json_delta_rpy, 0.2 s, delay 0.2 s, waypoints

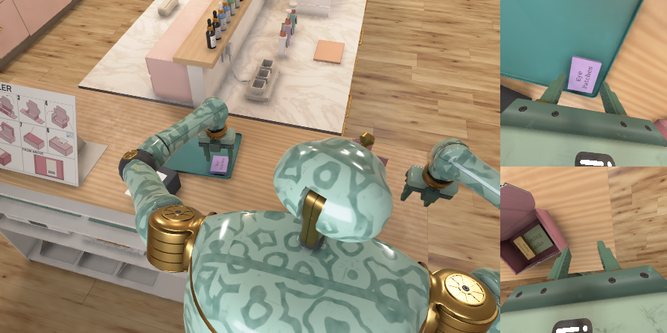R 461 -242 161, 17 8 -98, 1 -100 -8, 50. L 551 351 47, 0 0 -100, 17 -99 0, 64. Base. Camera -229 -1 1007, 61 19 -76, 28 -96 -2

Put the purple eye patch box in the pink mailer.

{"right": {"position": {"x": -0.1, "y": -0.5, "z": 0.0}}, "left": {"position": {"x": -0.1, "y": -0.8, "z": -26.4}, "rotation": {"roll": 0.2, "pitch": 0.1, "yaw": 0.3}}, "base": {"forward": 0.0, "left": 0.1, "turn_left": 0.0}}
